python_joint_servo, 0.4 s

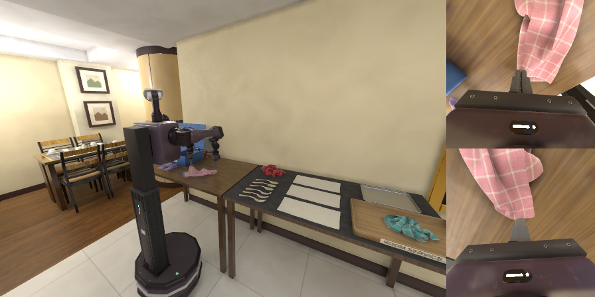R joints 88 12 -112 60 -70 11 11, 576 -85 57, -2 3 -100, 77 64 0, 0. L joints 106 24 -126 105 -58 6 124, 441 105 82, 0 0 -100, -70 -71 0, 1. Torso joints 750. Base. Camera -658 -1016 656, 80 54 -26, 55 -83 -3
right.servo_j([1.543, 0.202, -1.948, 1.045, -1.214, 0.197, 0.187])
right.gripper.move(0.000)
left.servo_j([1.848, 0.420, -2.203, 1.839, -1.012, 0.113, 2.160])
left.gripper.move(0.001)
torso.move(0.750)
base.move(0.000, 0.000, 0.000)

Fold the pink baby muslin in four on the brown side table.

right.servo_j([1.514, 0.136, -1.985, 0.931, -1.185, 0.253, 0.067])
right.gripper.move(0.039)
left.gripper.move(0.000)
